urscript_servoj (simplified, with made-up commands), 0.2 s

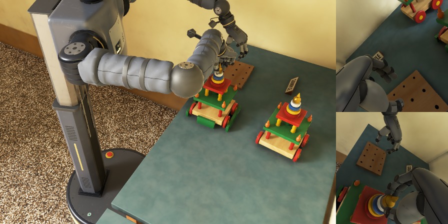R joints 97 15 -103 100 74 -45 35, 490 103 253, 0 0 -100, 52 85 0, 18, tips 11 29 124, 25 62 125, 6 62 125, -10 43 56, -22 42 51. L joints 54 68 -66 94 80 -44 -6, 560 351 153, 0 0 -100, -88 48 0, 40, tips 15 -19 124, 24 -74 125, 7 -74 125, -10 -40 66, -22 -39 59. Torso joints 778. Base. Camera 447 -990 1101, -10 69 -71, 99 15 0
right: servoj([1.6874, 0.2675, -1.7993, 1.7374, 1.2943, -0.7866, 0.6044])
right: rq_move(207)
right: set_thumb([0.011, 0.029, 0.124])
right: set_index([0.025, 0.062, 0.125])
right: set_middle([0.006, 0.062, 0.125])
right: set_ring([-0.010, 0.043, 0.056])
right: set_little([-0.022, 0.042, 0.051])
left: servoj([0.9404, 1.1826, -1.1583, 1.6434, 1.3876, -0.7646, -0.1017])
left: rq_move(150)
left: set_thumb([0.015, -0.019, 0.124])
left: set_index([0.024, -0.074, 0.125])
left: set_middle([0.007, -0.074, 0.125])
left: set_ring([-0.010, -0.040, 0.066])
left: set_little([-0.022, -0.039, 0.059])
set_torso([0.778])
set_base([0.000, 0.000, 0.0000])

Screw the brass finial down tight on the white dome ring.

right: servoj([1.6879, 0.2673, -1.7983, 1.7361, 1.2952, -0.7888, 0.6052])
right: rq_move(196)
right: set_thumb([0.011, 0.027, 0.124])
right: set_index([0.025, 0.065, 0.125])
right: set_middle([0.006, 0.065, 0.125])
right: set_ring([-0.010, 0.044, 0.055])
right: set_little([-0.021, 0.042, 0.051])
left: set_ring([-0.010, -0.041, 0.066])
left: set_little([-0.021, -0.039, 0.059])
set_base([0.000, 0.000, -0.0003])
